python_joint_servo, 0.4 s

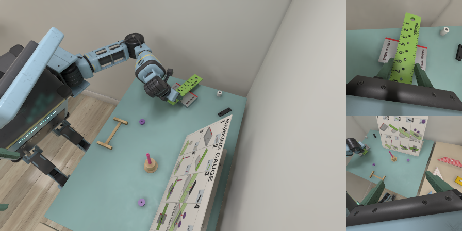R joints 145 40 -47 107 -76 103 34, 433 -144 381, 46 45 -77, 69 -72 0, 110. L joints 122 72 -84 113 -124 112 114, 483 507 55, 11 61 -79, 99 -16 2, 55. Torso joints 313. Base. Camera 831 -50 862, -30 46 -84, 84 55 0
right.servo_j([2.523, 0.690, -0.820, 1.866, -1.322, 1.789, 0.595])
right.gripper.move(0.110)
left.servo_j([2.122, 1.262, -1.468, 1.979, -2.157, 1.953, 1.996])
left.gripper.move(0.055)
torso.move(0.313)
base.move(0.000, 0.000, 0.000)

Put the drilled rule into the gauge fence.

left.servo_j([2.100, 1.263, -1.475, 1.981, -2.171, 1.935, 2.009])
left.gripper.move(0.045)
